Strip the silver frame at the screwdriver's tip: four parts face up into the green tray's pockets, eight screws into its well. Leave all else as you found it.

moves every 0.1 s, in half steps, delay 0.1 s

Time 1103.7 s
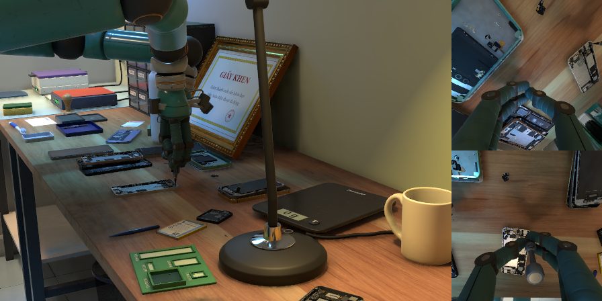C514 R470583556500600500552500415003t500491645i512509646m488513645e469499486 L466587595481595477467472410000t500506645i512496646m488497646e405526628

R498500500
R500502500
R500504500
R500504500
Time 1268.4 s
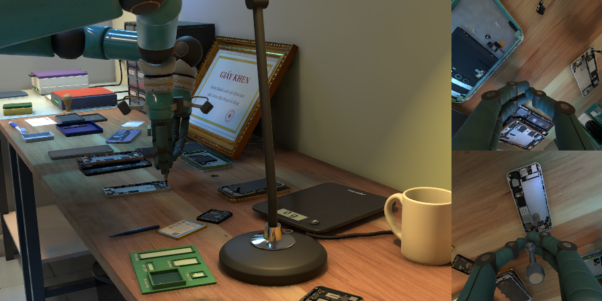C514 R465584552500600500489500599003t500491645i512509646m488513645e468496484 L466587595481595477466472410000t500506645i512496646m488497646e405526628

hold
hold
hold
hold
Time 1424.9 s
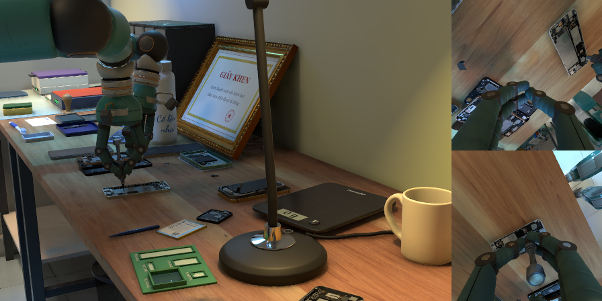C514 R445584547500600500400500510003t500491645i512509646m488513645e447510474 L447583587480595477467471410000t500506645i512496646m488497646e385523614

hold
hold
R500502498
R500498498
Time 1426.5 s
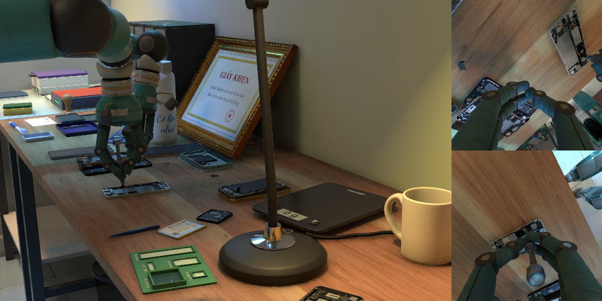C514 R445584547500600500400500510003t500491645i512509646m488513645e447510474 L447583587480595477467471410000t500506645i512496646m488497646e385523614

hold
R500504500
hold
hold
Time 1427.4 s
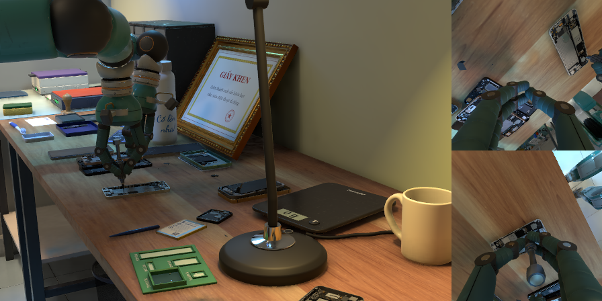C514 R445584547500600500400500510003t500491645i512509646m488513645e447510474 L447583587480595477467471410000t500506645i512496646m488497646e385523614

R500496500
R500496500
Rt500515493i500494498m500482492
R500498498t500514494i500495498m500483493
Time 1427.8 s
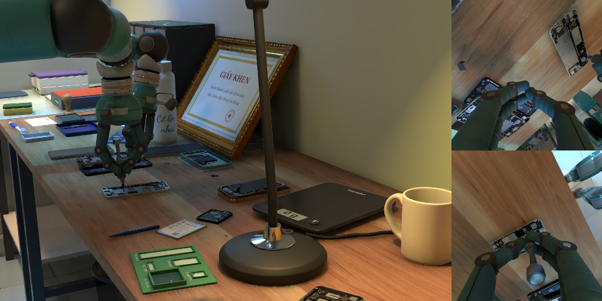C514 R445584547500600500400500510003t500491645i512509646m488513645e447510474 L447583587480595477467471410000t500506645i512496646m488497646e385523614

hold
R498500498
R498504500
R500506500
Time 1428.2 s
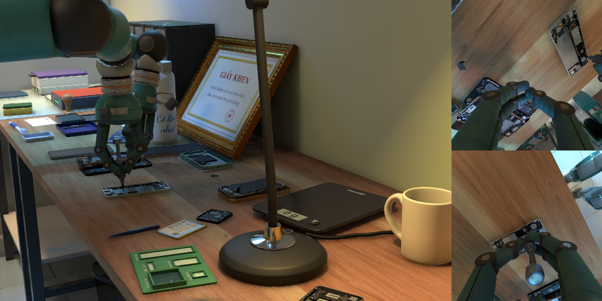C514 R445583547500600500400500510004t500490645i512509646m488513646e447510474 L447583587480595477467471410000t500506645i512496646m488497646e385523614

hold
R500504500
R500506500
Rt500516492i500494497m500482492
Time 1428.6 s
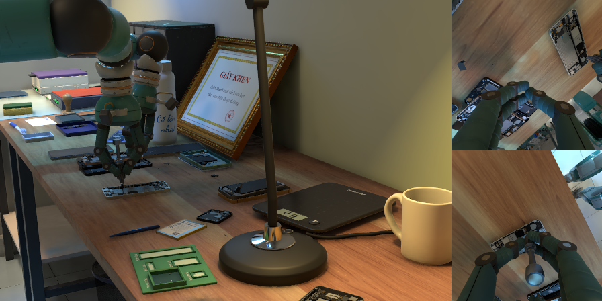C514 R445584547500600500400500510004t500490645i512509646m488513646e447510474 L447583587480595477467471410000t500506645i512496646m488497646e385523614

Rt500518491i500492497m500480491
Rt500520489i500490496m500479490
Rt500521489m500478490
Rm500478489
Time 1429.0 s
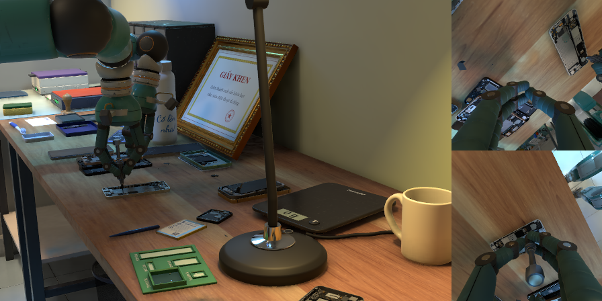C514 R445584547500600500400500510003t500491645i512509646m488513646e447510474 L447583587480595477467471410000t500506645i512496646m488497646e385523614

hold
hold
hold
hold
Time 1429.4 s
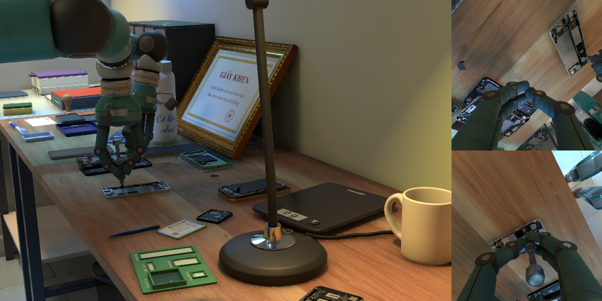C514 R445584547500600500400500510003t500491645i512509646m488513645e447510474 L447583587480595477467471410000t500506645i512496646m488497646e385523614

hold
hold
hold
hold
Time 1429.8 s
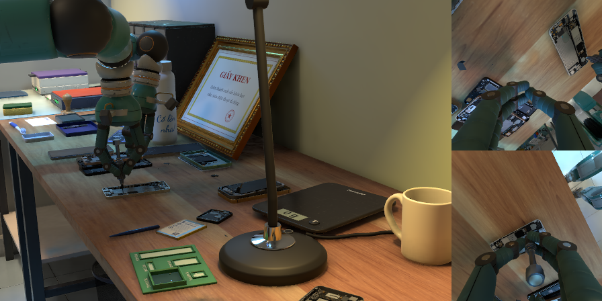C514 R445584547500600500400500510003t500491645i512509646m488513645e447510474 L447583587480595477467471410000t500506645i512496646m488497646e385523614

hold
R500500500
R500498500
R500498500t500518491i500492497m500479491
Rt500514493i500495498m500483492
hold
R502502500
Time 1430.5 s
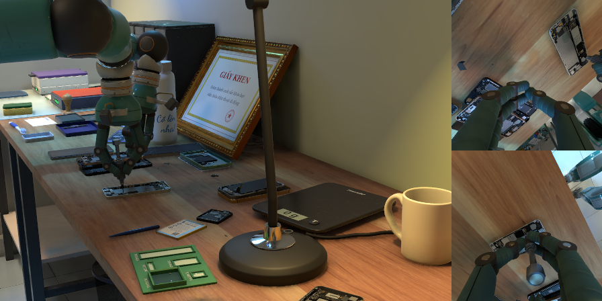C514 R445584547500600500400500510004t500490645i512509646m488513646e447510474 L447583587480595477467471410000t500506645i512496646m488497646e385523614

R502504500
R500504500
hold
Rt500516492i500493497m500481491
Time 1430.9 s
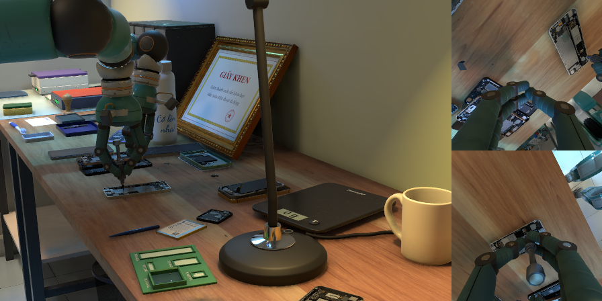C514 R445584547500600500400500510004t500490645i512509646m488513645e447510474 L447583587480595477467471410000t500506645i512496646m488497646e385523614

Rt500519490i500491496m500479490
Rt500521489i500489496m500478490
hold
Ri500490496
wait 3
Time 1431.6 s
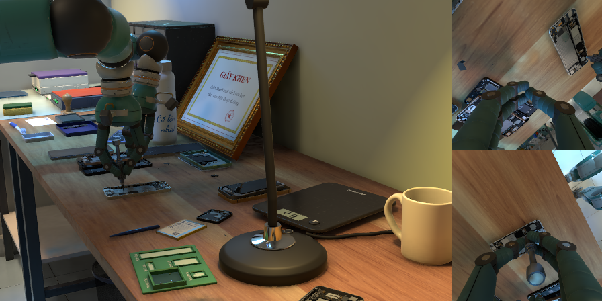C514 R445584547500600500400500510003t500491645i512509646m488513645e447510474 L447583587480595477467471410000t500506645i512496646m488497646e385523614

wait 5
R500500498
R500498500
R502498500t500518490i500492496m500479490
Rt500514493i500495498m500482492
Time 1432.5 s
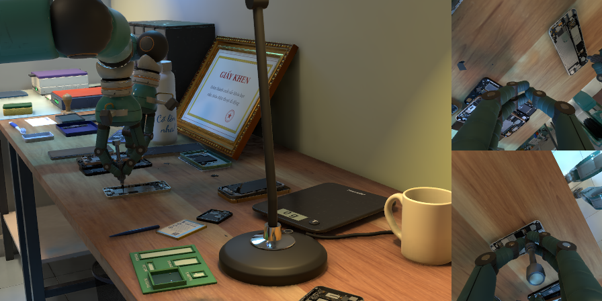C514 R445584547500600500400500510003t500491645i512509646m488513645e447510474 L447583587480595477467471410000t500506645i512496646m488497646e385523614

R502500500
R500504500
hold
R500504500
Rt500517492i500493497m500481492
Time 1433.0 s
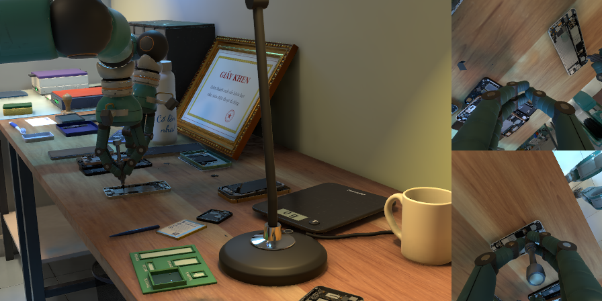C514 R445584547500600500400500510004t500490645i512509646m488513645e447510474 L447583587480595477467471410000t500506645i512496646m488497646e385523614

Rt500519490i500491496m500479490
Rt500521489i500489495m500478489
hold
Ri500490496
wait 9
R500500500
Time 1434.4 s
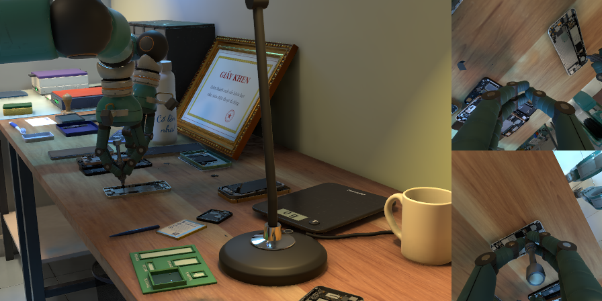C514 R445584547500600500400500509003t500491645i512509646m488513645e447511474 L447583587480595477467471410000t500506645i512496646m488497646e385523614

R500496500
R500494500t500518491i500492497m500480491
Rt500514493i500495498m500483493
hold
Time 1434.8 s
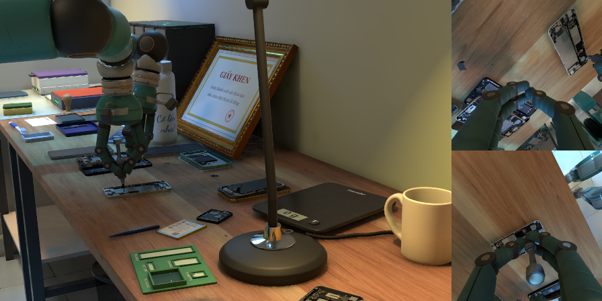C514 R445583547500600500400500510003t500491645i512509646m488513645e447510474 L447583587480595477467471410000t500506645i512496646m488497646e385523614

R500500502
R500502502
R500504502
hold
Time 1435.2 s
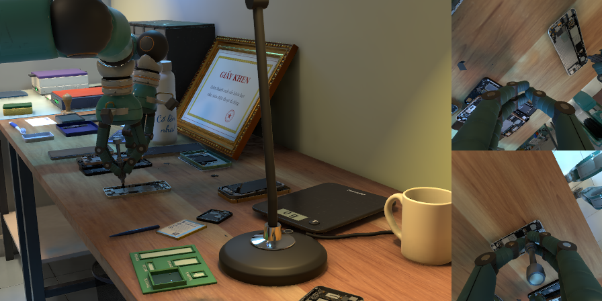C514 R445584547500600500400500510004t500490645i512509646m488513646e447510474 L447583587480595477467471410000t500506645i512496646m488497646e385523614

R500504500
R500504500
R500506500
Rt500516492i500493497m500481491
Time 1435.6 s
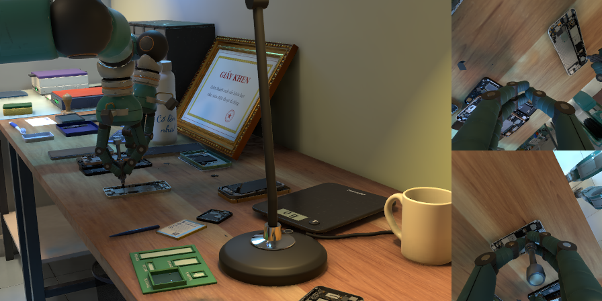C514 R445584548500600500400500510004t500491645i512509646m488513646e447511474 L447583587480595477467471410000t500506645i512496646m488497646e385523614

Rt500519490i500491496m500479490
Rt500521489i500490496m500478490
hold
hold
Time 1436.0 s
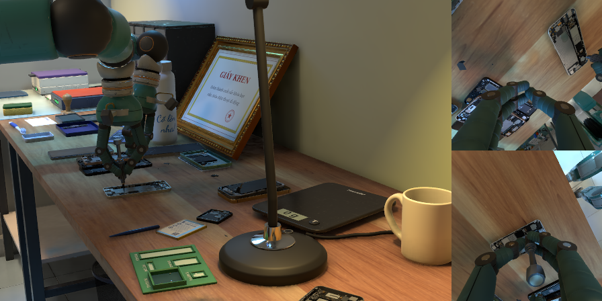C514 R446584548500600500400500509003t500491645i512509646m488513645e447511474 L447583587480595477467471410000t500506645i512496646m488497646e385523614

hold
hold
hold
hold
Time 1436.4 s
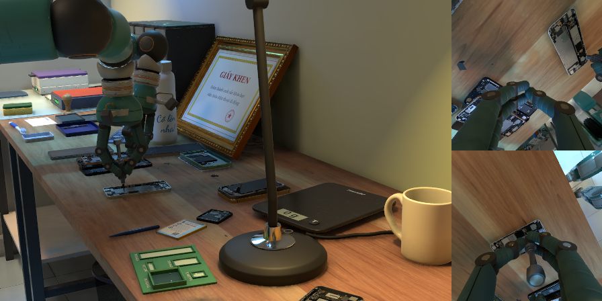C514 R446584548500600500400500509003t500491645i512509646m488513645e447511474 L447583587480595477467471410000t500506645i512496646m488497646e385523614

hold
hold
hold
hold
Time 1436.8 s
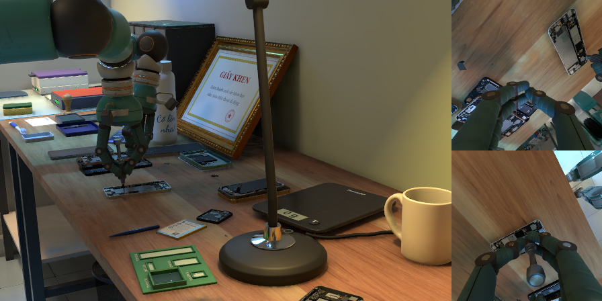C514 R446584548500600500400500509003t500491645i512509646m488513645e447511474 L447583587480595477467471410000t500506645i512496646m488497646e385523614

hold
R502504500498472500500e499494506
R502504500498442500500
R502504502500420500500
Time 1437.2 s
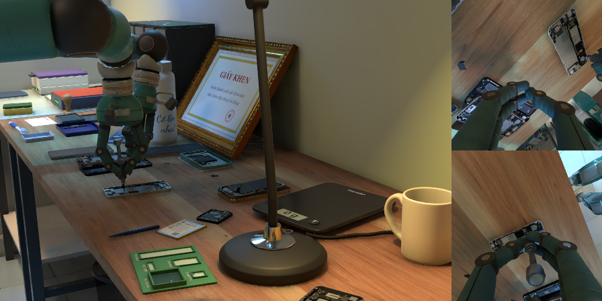C514 R446584548500600500401500490003t500491645i512509646m488513645e447510475 L447583587480595477467471410000t500506645i512496646m488497646e385523614

R502504502500408500500
R502504502500402500500e500502502
R501504504500402500500
R501504504500402500500
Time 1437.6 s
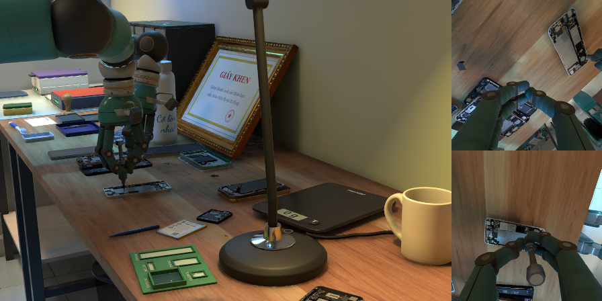C514 R446584548500600500430500429003t500491645i512509646m488513645e447511475 L447583587480595477467471410000t500506645i512496646m488497646e385523614

R501504504498408500500
R500504502498440500500e499496506
hold
Rt500518491i500492497m500479491
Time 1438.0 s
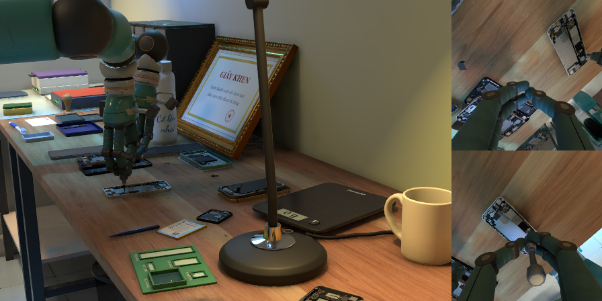C514 R446584549500600499467499406003t500491645i512509646m488513645e447511476 L447583587480595477467471410000t500506645i512496646m488497646e385523614

Rt500515493i500494498m500481492
Rt500517491i500492497m500480491
Rt500519490i500490496m500478490
Rt500520489m500477489
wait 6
R500498500
R500494500
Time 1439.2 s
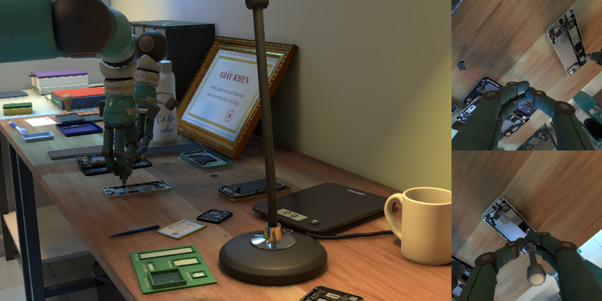C514 R446584549500600499467499406003t500491645i512509646m488513645e447510476 L447583587480595477467471410000t500506645i512496646m488497646e385523614

R500486500t500518490i500492496m500479490
R500482500502506500500t500514493i500495498m500482492
R500486498502542500500
R499496496500580500500
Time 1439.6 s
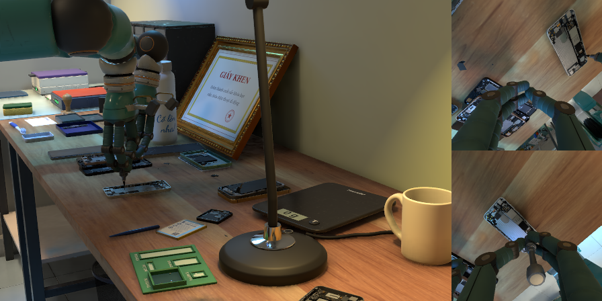C514 R446582549500600500462500407004t500490645i512509646m488513646e447509475 L447583587480595477467471410000t500506645i512496646m488497646e385523614

R499500496500600500500
R498500498500602500500t500516492i500493497m500481491e500494500
R498500498500604500500t500519490i500491496m500479490
R498500498500604500500t500521489i500490495m500477489
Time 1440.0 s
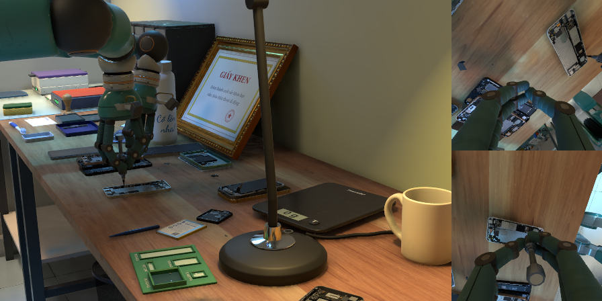C514 R446581548500600500411500455004t500491645i512509646m488513646e447509475 L447583587480595477467471410000t500506645i512496646m488497646e385523614

R497500496500602500500e500494498
R497500496500602500500i500490496
R498498498500604500500
R496500501500604500500e500498500
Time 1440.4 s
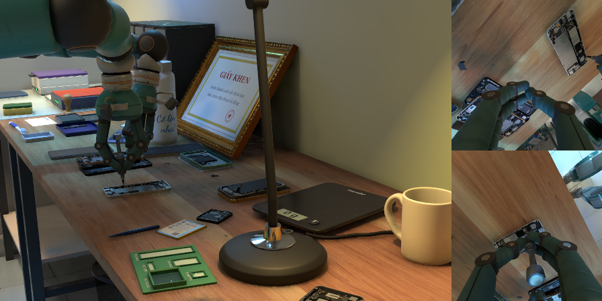C514 R445581547500600500404500529003t500491645i512509646m488513645e447508474 L447583587480595477467471410000t500506645i512496646m488497646e385523614

R496500501500604500500
R496500501500604500500e499492504
R496500503500602500500
R496500503500602500500
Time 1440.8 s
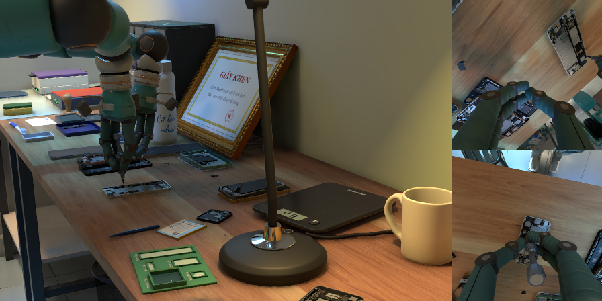C514 R445581547500600499443500582003t500491645i512509646m488513646e447507475 L447583587480595477467471410000t500506645i512496646m488497646e385523614

R498500502500604500500
R499498504502596500500e499490504
R498500502502562500500
hold
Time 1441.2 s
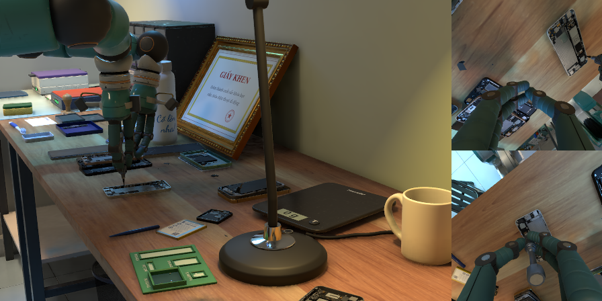C514 R444581548500600500519500598003t500491645i512509646m488513646e447506476 L447583587480595477467471410000t500506645i512496646m488497646e385523614

Rt500518491i500492497m500479490
Rt500514493i500495498m500482492
hold
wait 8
R500500502500544500500
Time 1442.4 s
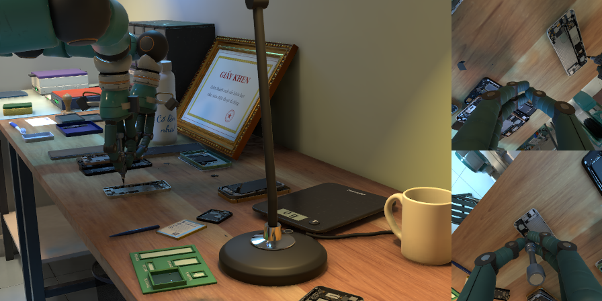C514 R444581548500600500523500597004t500490645i512509646m488513646e447506475 L447583587480595477467471410000t500506645i512496646m488497646e385523614

R501500504500586500500
R501500504500604500500t500515493i500494498
R501500504500606500500t500518491i500492497m500480491e499492506
R501500504500606500500t500520490i500491496m500478490
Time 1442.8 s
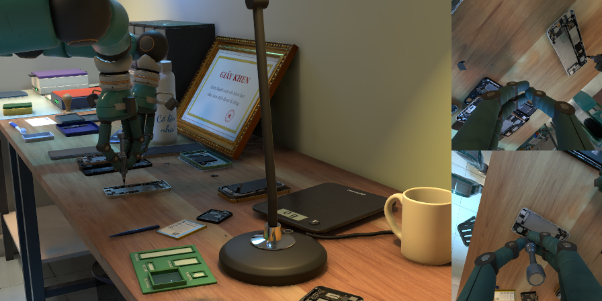C514 R444581549500600500574500567004t500490645i512509646m488513646e447506476 L447583587480595477467471410000t500506645i512496646m488497646e385523614

R503498504500604500500t500521489i500490496m500477489
R503498504500604500500
R504500501500604500500e498492502
R504500501500604500500
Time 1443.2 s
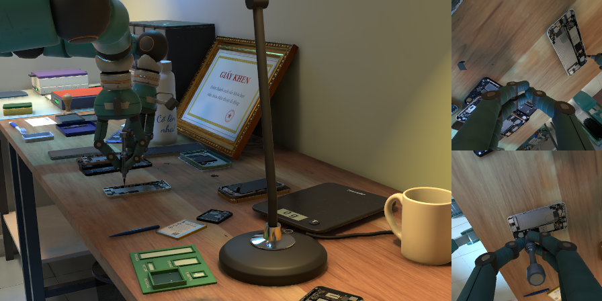C514 R445581549500600500600500506003t500491645i512509646m488513646e447505477 L447583587480595477467471410000t500506645i512496646m488497646e385523614

R504498501502606500500
R502502500500606500500e500496498
R504500499500598500500
R502504502500562500500
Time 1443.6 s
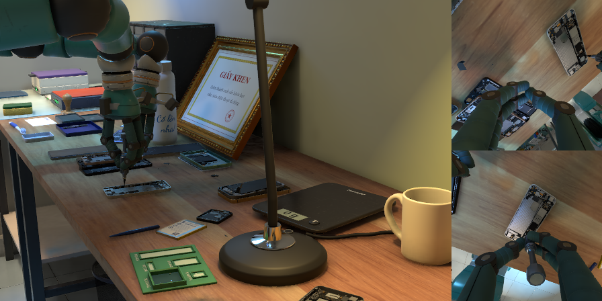C514 R445581549499600500576500435003t500491645i512509646m488513646e447504477 L447583587480595477467471410000t500506645i512496646m488497646e385523614

R501510504
R498512502t500518491i500492497m500479490
R500510500500500498500t500514493i500495498m500482492
R500508500
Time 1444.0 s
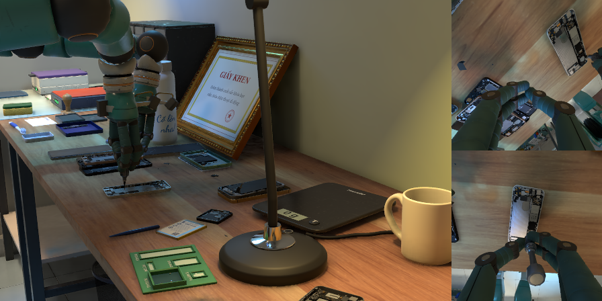C514 R446583550500600500555500417003t500491645i512509646m488513646e447505478 L447583587480595477467471410000t500506645i512496646m488497646e385523614

R500506500500500500500
hold
R500504500t500516492i500493497m500480491
Rt500518490i500491496m500479490
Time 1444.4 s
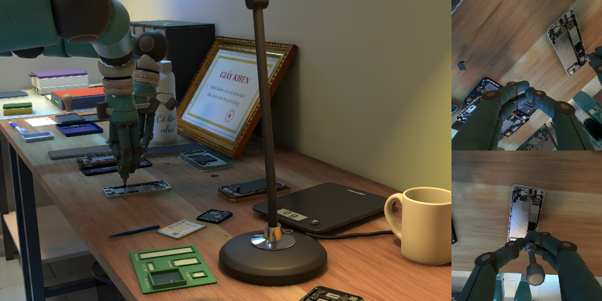C514 R446584550500600500555500416004t500490645i512509646m488513646e447505478 L447583587480595477467471410000t500506645i512496646m488497646e385523614

Rt500521489i500490496m500477489
hold
Rt500520489
hold
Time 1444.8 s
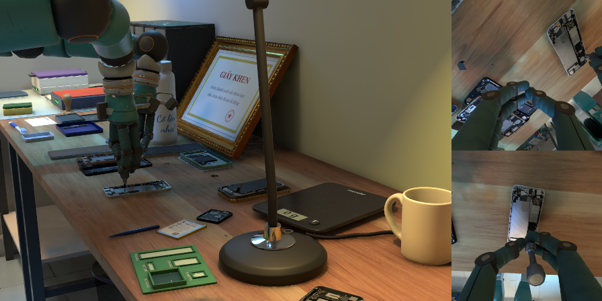C514 R446584550500600500555500416003t500491645i512509646m488513645e447505478 L447583587480595477467471410000t500506645i512496646m488497646e385523614

hold
hold
hold
hold
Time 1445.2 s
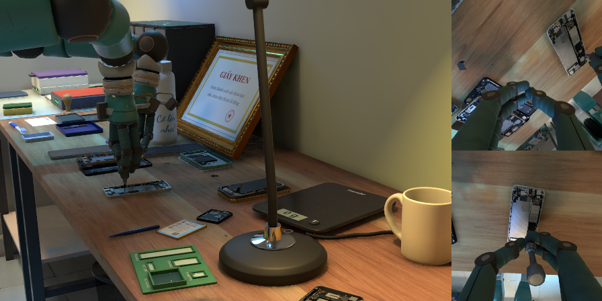C514 R446584550500600500555500416003t500491645i512509646m488513645e447505478 L447583587480595477467471410000t500506645i512496646m488497646e385523614

hold
hold
hold
hold
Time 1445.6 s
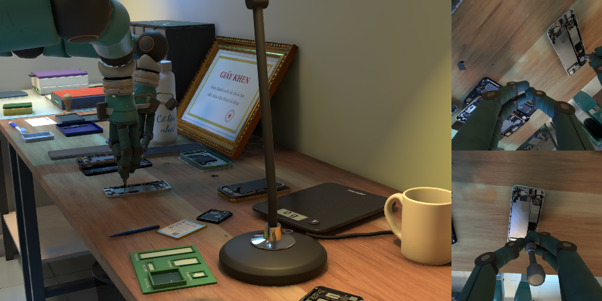C514 R446584550500600500555500416003t500491645i512509646m488513645e447505478 L447583587480595477467471410000t500506645i512496646m488497646e385523614

hold
R500504500500470500500e500500500
R498504500500438500500
R496504501500416500500
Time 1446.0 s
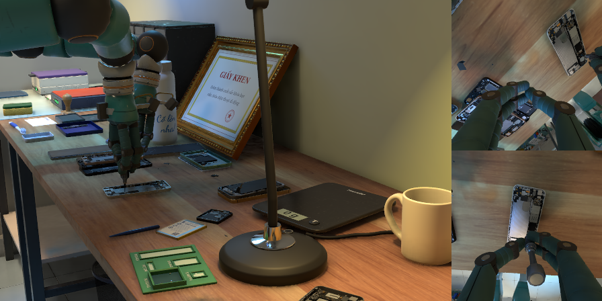C514 R446584550500600500566500425003t500491645i512509646m488513645e447505478 L447583587480595477467471410000t500506645i512496646m488497646e385523614

R496504501498404500500e500502500
R496504499498396500500
R496504499500396500500
R497504496500396500500e501504496
